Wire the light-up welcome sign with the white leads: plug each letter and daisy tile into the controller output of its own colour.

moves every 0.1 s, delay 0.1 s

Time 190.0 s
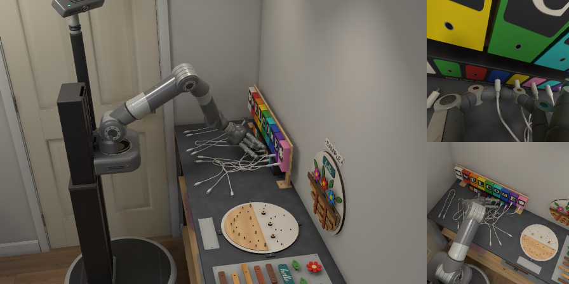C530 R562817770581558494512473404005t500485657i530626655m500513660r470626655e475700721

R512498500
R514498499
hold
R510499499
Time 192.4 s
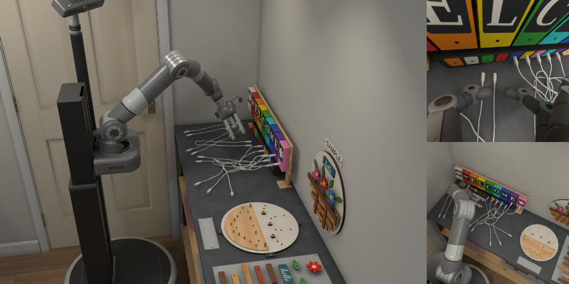C530 R541802792557581483490486401021t500477658i530625657m500521660r470625657e464689730

R504523517503505497500e510521518
R507530507
R506522501
R502508501
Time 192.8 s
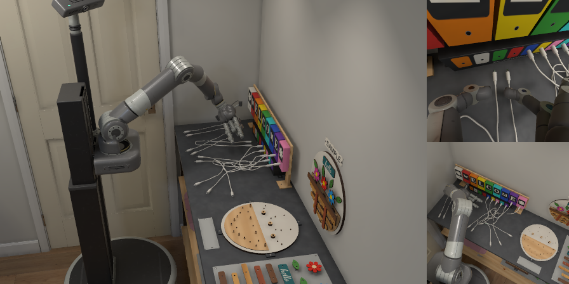C530 R543813799558579481483489402021t500477658i530625657m500521660r470625657e468698740

hold
hold
hold
hold
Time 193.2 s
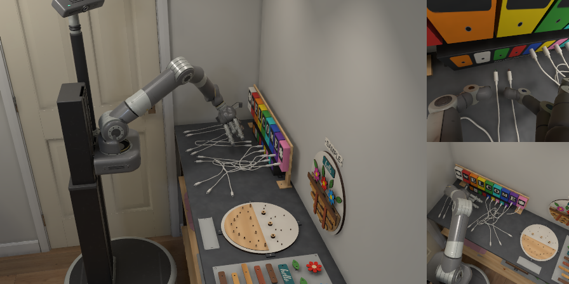C530 R543814799558579482484489402021t500477658i530625657m500521660r470625657e469699740

R508508497
R516516496
R517520496
R512517498
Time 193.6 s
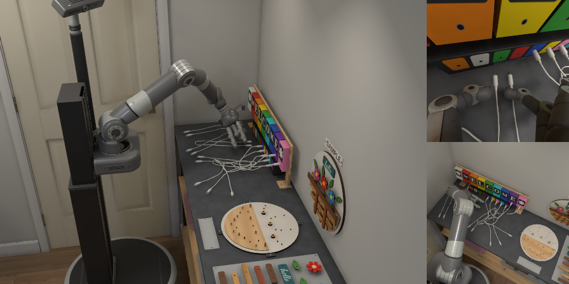C530 R548818798558579482484489402021t500477658i530625657m500521660r470625657e471702740

R507515498
R503513500
R501508500
R501502499
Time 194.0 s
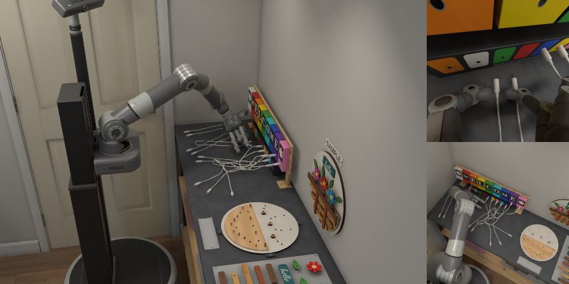C530 R550825797558579482484489402021t500477657i530625657m500521660r470625657e474708742

hold
hold
hold
Rt500500501
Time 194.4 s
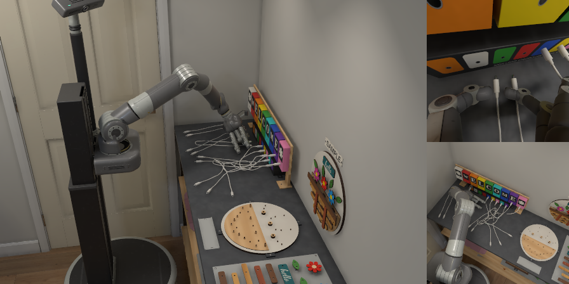C530 R550825797558579482484490402021t500477657i530625657m500521660r470625657e474708742

Rt500502501m500497500
Rt500505501m500495500
R500501500t500505500m500495500
Rt500504500m500495500
Rt500503500m500495500
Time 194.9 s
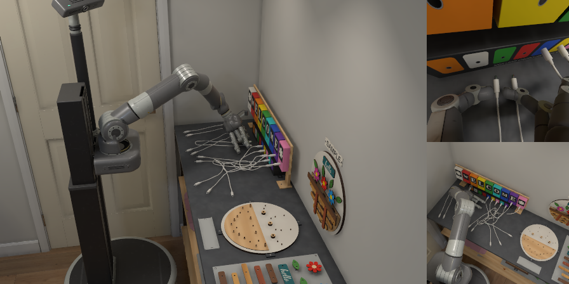C530 R550825797558579482484490402012t500481658i530625657m500517660r470625657e474708742

Rt500503500m500495500
Rt500503500m500495500
Rt500504500m500495500
Rt500501499m500496498
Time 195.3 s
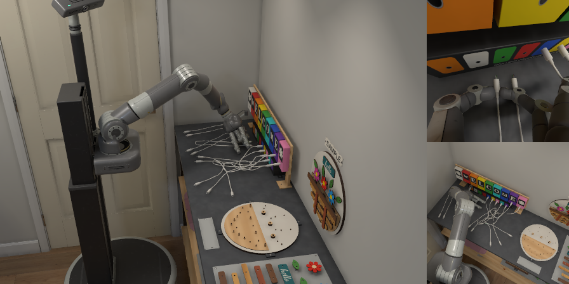C530 R550825797558579482484490402005t500483658i530625657m500512660r470625657e474708742

Rt500508494i500497503m500485490r500497503
Rt500515489i500493506m500476482r500493506
Rt500520487i500491508m500470478r500492507
R500500500i500492506r500492506
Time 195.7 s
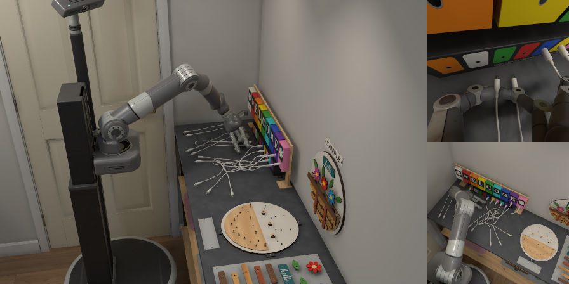C530 R550825797558579482484490402004t500483658i530622659m500511660r470623659e474708742

R500497501i500492506r500492506
R500492501t500521486i500492506m500470477r500492506
R500489501i500492505m500469477r500492506
R500488500t500519488i500492505m500472480r500492505
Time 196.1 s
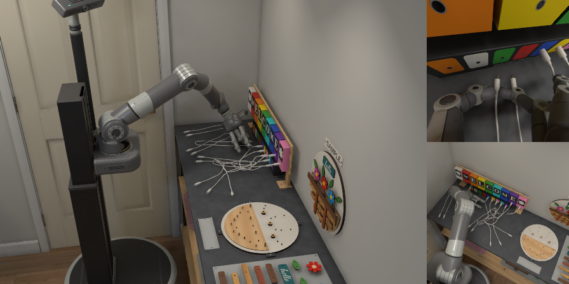C530 R550822797558579482484489402004t500484659i530612667m500511661r470614666e473706741

R500488500t500516490i500492505m500476484r500492505
R500489500t500512493i500492505m500481489r500492505
R500492500t500511493i500492504m500483490r500492505
Ri500496502r500492505
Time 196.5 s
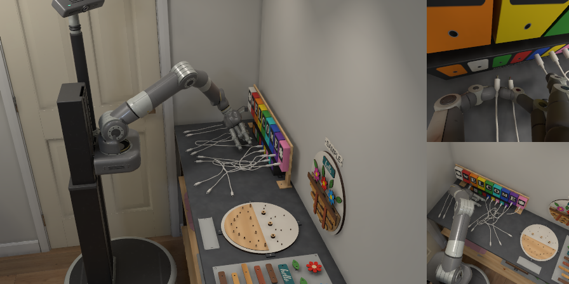C530 R550818797558579482484490402004t500484659i530603673m500511661r470606671e472704740

hold
Ri500498501r500498501
hold
hold
R491498515498492500500
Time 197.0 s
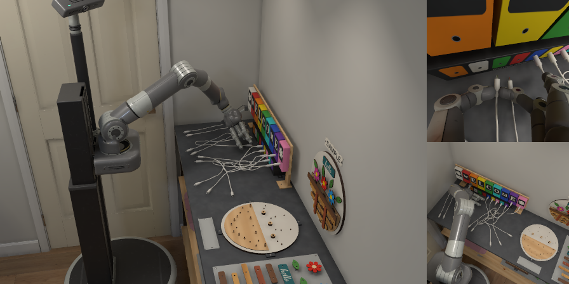C530 R550817797558579482484489402004t500484659i530598676m500511661r470598675e472704740

R481497531497483500500e497498504
R477496538496481500500t500512493m500482489e497499506
R478498536496482500500t500514491m500479486e496500508
R480500535497483500500t500516490m500476484e496502510
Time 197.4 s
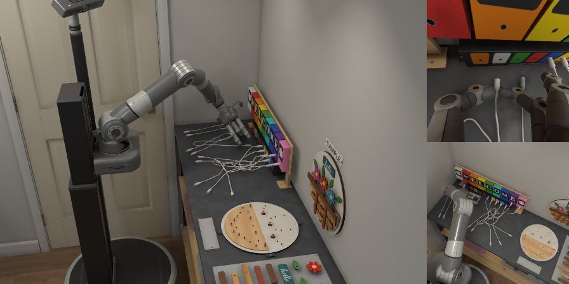C530 R544816808561579490503485401004t500484659i530597676m500511661r470599675e470703742

R481500534497485500500t500517488m500474481e497504510
R484502530498488499500t500519487m500471478e499505510
R488506523499491499500t500521486m500469476
R491509515499494500500
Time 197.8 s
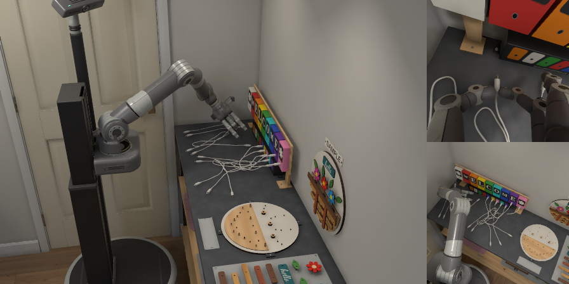C530 R536816823562578500526480405004t500484659i530597676m500511661r470599675e469705746

R495511509500496500500t500520487i500499500m500470478r500499500
R498513505t500516489i500497501m500475482r500498501
R499513501t500513491i500495502m500479486r500495502
R499508500t500510493m500483489
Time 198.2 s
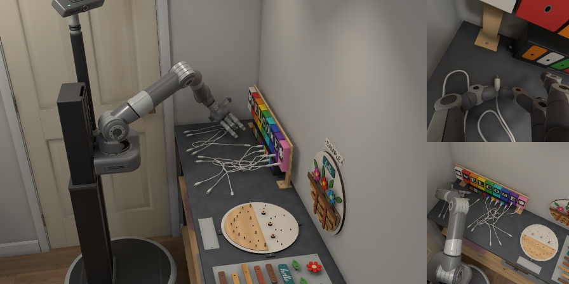C530 R533821829562578504532479407003t500484659i530595676m500511661r470598675e470708749

Rr500498501
Rt500512492i500500499m500480487
Rt500514491i500502499m500477485
Rt500516489m500475482r500499500
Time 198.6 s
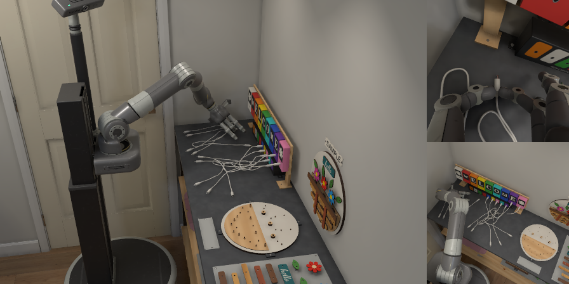C530 R533823829562578504532479408003t500484659i530593677m500511661r470596676e470709750

Rt500518488m500472480
R500500499500500500500t500510494i500499500m500485491r500500499
R501500499t500499500m500499500r500500501
Rt500498500m500501500r500499501
Rt500497500m500503500r500499501
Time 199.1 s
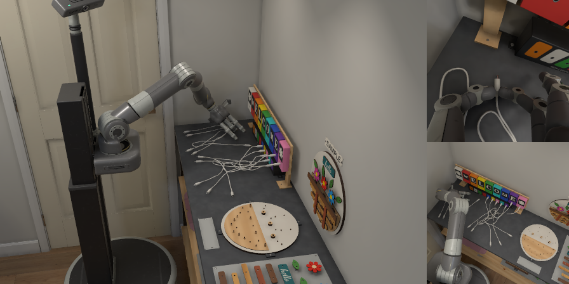C530 R533823828562578504532479408004t500484659i530593677m500511662r470597676e470709750

Rt500496500m500505500r500499500
Rt500493500i500509496m500509500r500506497
Rt500494499i500520489m500508499r500516490
Rt500496499i500518490r500520488
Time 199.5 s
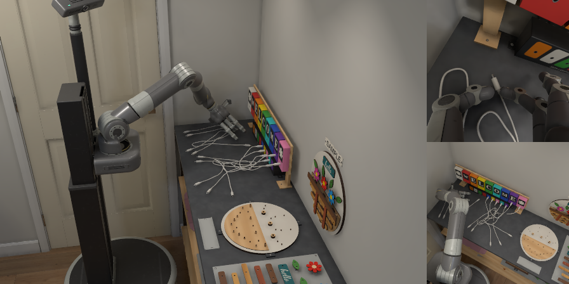C530 R533823828562578504532479408012t500480659i530594676m500516661r470597676e470709750

Rt500499499i500516490r500517489
Ri500512492r500513490
R500494500i500510492
R500483500i500508494r500505496
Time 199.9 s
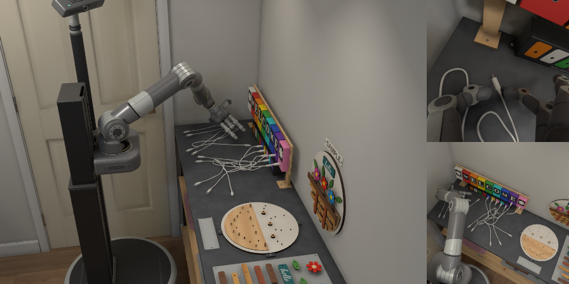C530 R533823828562578504532479408021t500477658i530616664m500521661r470619662e470709750

R500473498500501500500r500505496
R500470494500502500500
R501470487501505501500i500501499
R504473476502509501500r500502498
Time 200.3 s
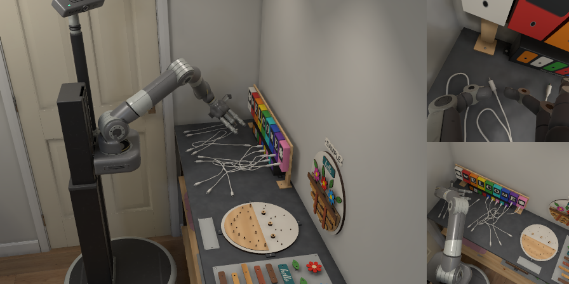C530 R533813827563578503531479407021t500477658i530624657m500521661r470623658e468703747

R507478463503514501500e495480480
R508484452503518501500e495481479
R509490447503519501500e494483480
R510495448504519500500e495486482
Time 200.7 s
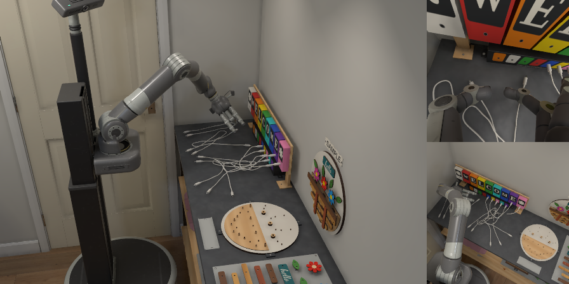C530 R536803812561579494512484402021t500477658i530625657m500521661r470623659e465693739

R510502455503517500500
R510511466502513500500
R510521478501509500500
R510529489
